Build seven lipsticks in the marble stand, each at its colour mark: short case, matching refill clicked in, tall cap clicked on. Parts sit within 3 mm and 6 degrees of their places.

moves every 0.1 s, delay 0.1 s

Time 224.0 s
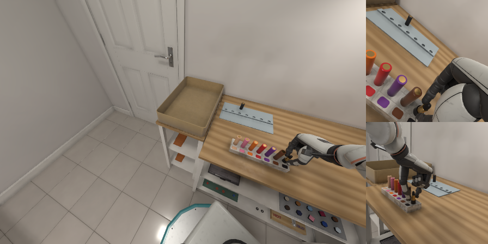C549 R625634314500600500534500594014t521541676i522589678m509563593r486560582l469558575e545530220

R500488499i500505500m500500506l501499505
R499478500m499501506r500499506l501500503
R499468503i500499500m499500503r500500503l500500502
R498468514m500500503r500500503l500500502
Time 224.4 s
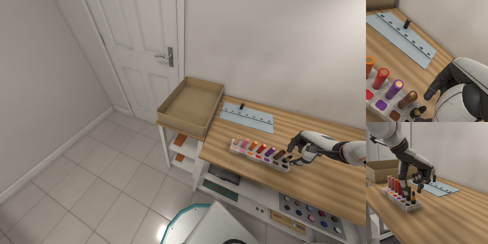C549 R624629314500600501534499594025t521534677i522599678m509562600r486557590l470556581e544530218

R495475528m500500503l501499503
R492488541m500500503l501500502
R491497548l501500502
R490503552l500500501
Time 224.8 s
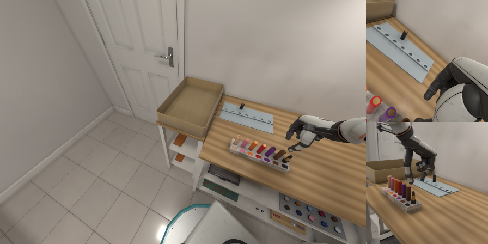C549 R622618328500600500534500594025t521534677i522599678m509562604r486557593l470556584e546530220

R489505553
R489506553
R489506552
R489506552
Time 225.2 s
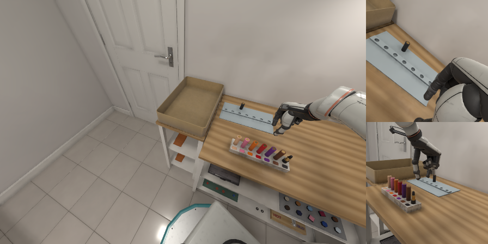C549 R617620351500600499534501594025t521534677i522599678m509562605r486557593l470556584e556530233

R489506553
R490506553
R490506552
R489506551
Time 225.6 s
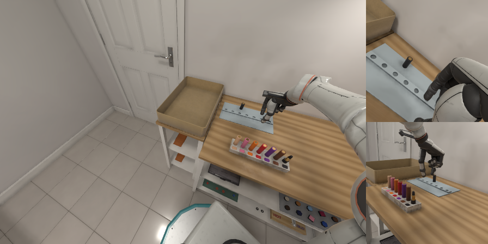C549 R613623374500600499534502594025t521534677i522599678m509562605r486557593l470556584e562535249

R489506552
R490506552
R490505552
R491505547
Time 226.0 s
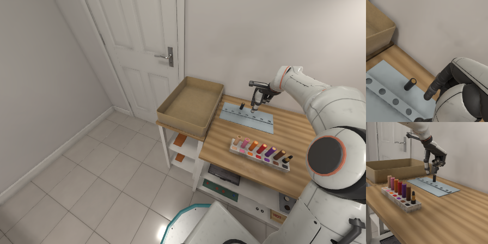C549 R608626397499600499534502594025t521534677i522599678m509562605r486557593l470556584e566543267

R492504541
R494504531
R496504519
R498503509
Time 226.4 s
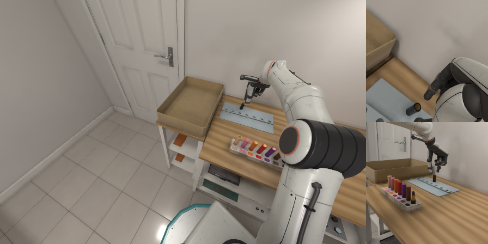C549 R605628412499600499534501594025t521534677i522599678m509562605r486557593l470556584e568555281

hold
R501498500501499500500
hold
hold
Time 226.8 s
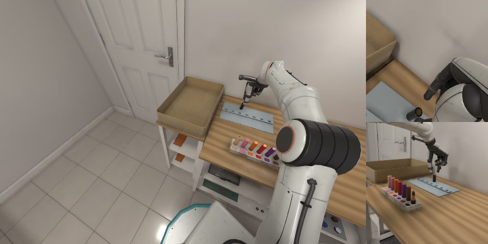C549 R605629415500600500533500594025t521534677i522599678m509562605r486557593l470556584e568557283

R500499498
hold
R500500498t500504500i499497500
R500505499t500506500i499495500
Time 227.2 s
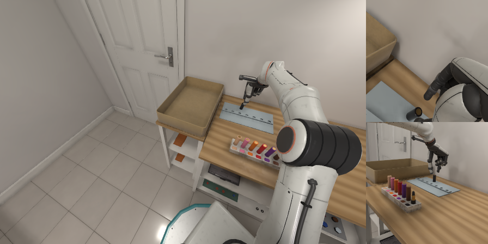C549 R605629414500600500533500594025t521534677i522599678m509562605r486557593l470556584e568556283

R500510499i500495500
R500514498t500505500i500494500
R500515498t500505500i500494500
R500512498t500505500i500494500
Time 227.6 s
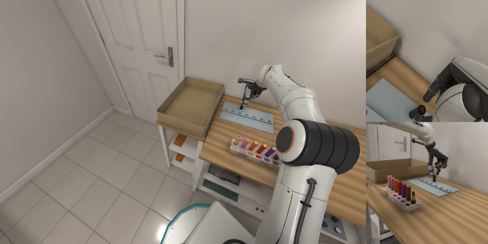C549 R605634414500600500533500594015t521541677i522593678m509562605r486557593l470556584e568557283

R500508498t500505500i500494500
R500503499t500505500i501494500
Rt500505500i501494500
Rt500501499i500498499
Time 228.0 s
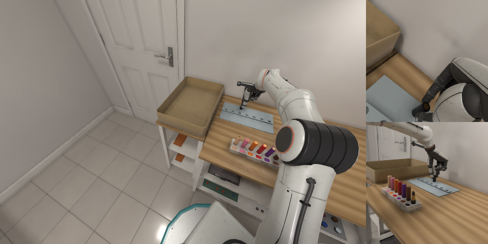C549 R605637414500600500533500594006t521546677i522586679m509562605r486557593l470556584e568557284

Rt501506498i501493498m500500499r500500499l501500499
Rt501512496i501488496m500500495r500500496l501500496
Rt501516495i502485495
Rm500500495r500500496l501501496
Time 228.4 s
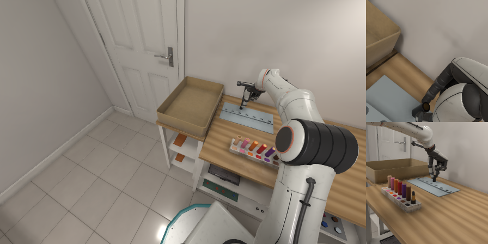C549 R605637414500600500533500594005t521547677i522584678m509562604r486557592l470556583e568557284

Rm500500496r500500496l501501496
Rm500500496r500500496
Rm500500496r499501496l500501497
R500498498m500500496r499501496l500501497
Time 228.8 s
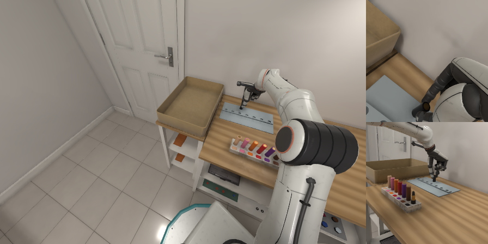C549 R605637414500600500533500594004t521548676i522584678m509562597r486557586l470557577e568557284

Rt502515496m500500496r499501496l500501497
Rm500500496r500501496l500501497
Rm500500496
Rm500501496r500502498l500501498
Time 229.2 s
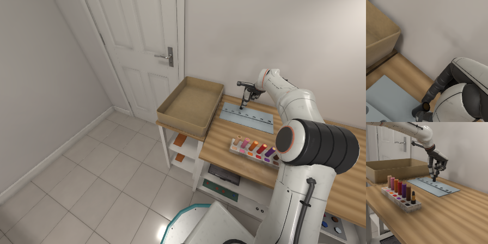C549 R605637414500600500533500594005t522548676i522584678m509563592r486558581l469558574e568557284

hold
R500495499
R500490498r499502499
R501487493
